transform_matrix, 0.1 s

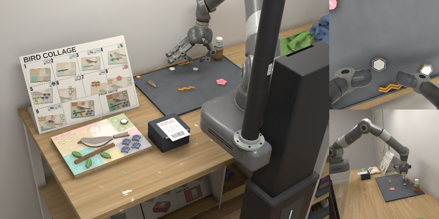R 652 -236 65, 3 9 -100, 45 89 10, 35, tips 0 -30 157, 30 123 159, 0 28 160, -30 122 159. Base. Camera -720 960 1136, 64 -48 -60, -58 -81 3
matrix: -0.890 0.454 0.033 0.652 0.455 0.886 0.092 -0.236 0.013 0.097 -0.995 0.065; gripper: 0.035; thumb: 0.000 -0.030 0.157; index: 0.030 0.123 0.159; middle: 0.000 0.028 0.160; ring: -0.030 0.122 0.159
base: 0.000 0.000 0.000

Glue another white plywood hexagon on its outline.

matrix: -0.882 0.469 0.046 0.657 0.471 0.878 0.087 -0.241 0.000 0.098 -0.995 0.050; index: 0.030 0.126 0.156; ring: -0.030 0.126 0.156
